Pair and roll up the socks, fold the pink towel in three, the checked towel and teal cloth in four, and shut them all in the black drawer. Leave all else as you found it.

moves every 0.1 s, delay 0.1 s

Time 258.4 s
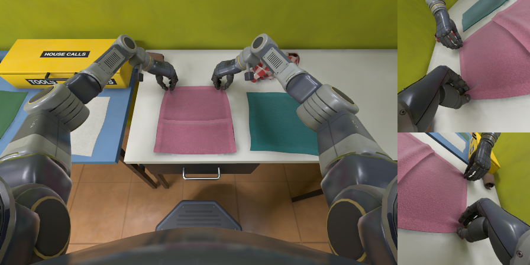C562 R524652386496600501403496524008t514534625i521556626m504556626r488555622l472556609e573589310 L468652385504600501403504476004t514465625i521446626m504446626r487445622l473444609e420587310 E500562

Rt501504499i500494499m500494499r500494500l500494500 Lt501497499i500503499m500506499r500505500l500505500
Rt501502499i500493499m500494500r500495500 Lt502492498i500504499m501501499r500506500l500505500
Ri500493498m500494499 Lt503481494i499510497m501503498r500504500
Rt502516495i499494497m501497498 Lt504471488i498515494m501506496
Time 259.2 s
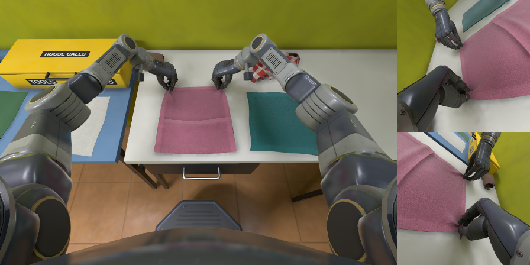C562 R523652386496600501403496524000t514540624i523551625m504552626r488547622l472549609e573589310 L468652386504600501403504476000t514462625i521448626m503450625r487453622l472451609e420587310 E500562

hold
hold
hold
Le506510497
Le510516496
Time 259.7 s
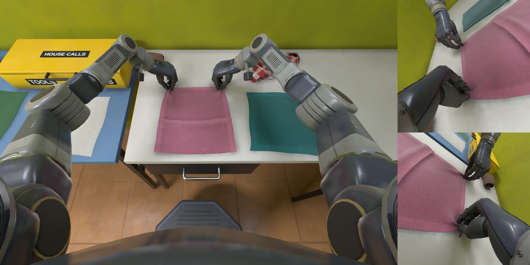C562 R523652386496600501403496524000t515541624i525551625m504552625r488547622l472549609e573589310 L468652386504600501403504476000t514462625i522448626m504449625r487453622l472451609e420587310 E500562

Le511515496
Le511512497
Le511511497
Le512511497
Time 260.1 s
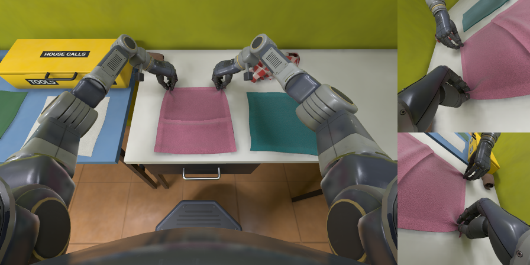C562 R523652386496600501403496524000t515541624i525551625m504552625r488547622l472549609e573589310 L468652386504600501403504476000t514462625i522448626m504449625r487453622l472451609e424594308 E500562

Le512510497
Le513509498
L500504498e514509498
Le515508498
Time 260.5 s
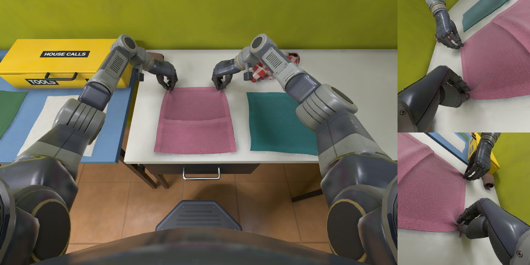C562 R523652386496600501403496524000t515541624i525551625m504552625r488547622l472549609e573589310 L468652386504600501403504476000t514462625i522448626m504449625r487453622l472451609e428597307 E500562

Le515506499
Le515505499
Le514505499
Re495505499
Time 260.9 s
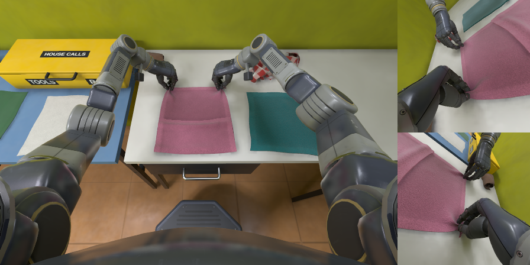C562 R523652386496600501403496524000t515541624i525551625m504552625r488547622l472549609e573589310 L468652386504600501403504476000t514462625i522448626m504449625r487453622l472451609e435601306 E500562

Re492510497
Re490512497
Re489512497
Re488511497
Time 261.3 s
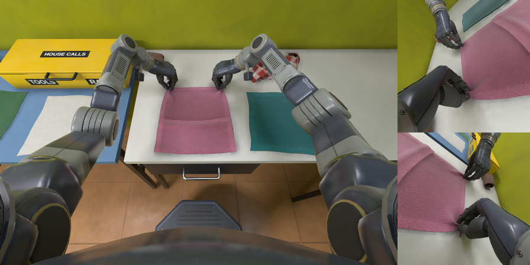C562 R523652386496600501403496524000t515541624i525551625m504552625r488547622l472549609e571592309 L468652386504600501403504476000t514462625i522448626m504449625r487453622l472451609e435601306 E500562

Re487510497
Re487509498
Re487508498
Re486507498
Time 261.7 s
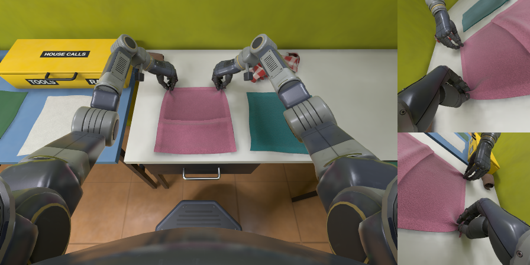C562 R523652386496600501403496524000t515541624i525551625m504552625r488547622l472549609e566596308 L468652385504600501403504476000t514462625i522448626m504449625r487453622l472451609e435601306 E500562

Re486506499
Re486505499
Re485504499
Re485503499
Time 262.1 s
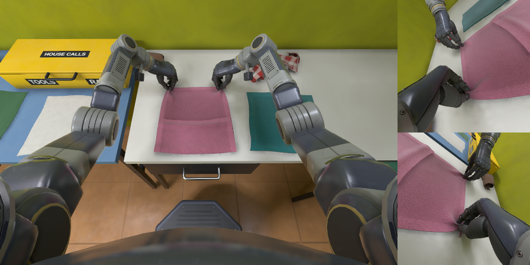C562 R523652386496600501403496524000t515541624i525551625m504552625r488547622l472549609e561599307 L468652386504600501403504476000t514462625i522448626m504449625r487453622l472451609e436601306 E500562

Re485502500
Re485502500
Re485501501
Re486499501
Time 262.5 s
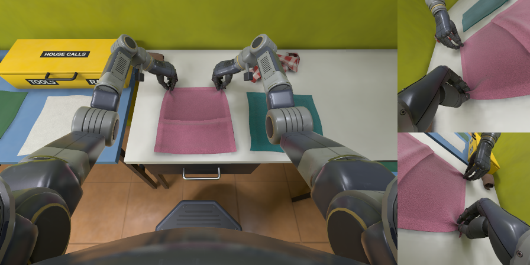C562 R523652386496600501403496524000t515541624i525551625m504552625r488547622l472549609e555601307 L469652386504600501403504476000t514462625i522448626m504449625r487453622l472451609e436601306 E500562

R501501497501500499500 L499501497501499500500
R501496495503500499500 L499497496504499500500
R501489493507500500500 L499490494507500501500
R501482491510500500500 L499482492510500501500
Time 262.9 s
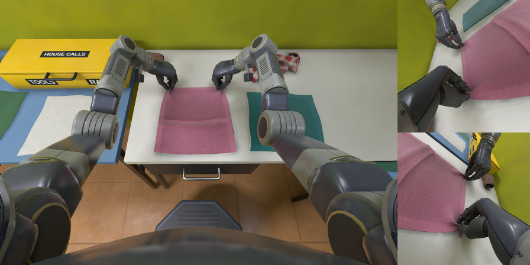C562 R523651385497600505403496524000t515541624i525551625m504552625r488547622l472549609e551606302 L468651384504600505403505476000t514462625i522447626m504449626r487453622l472451609e434605302 E500562

R501478489511500500500e495521480 L500478490511500500500
R501478488512500500500e495518481 L500478489511500500500
R501480487511500500500 L499479489511500500500
R501481487511501500500 L500480488511500500500
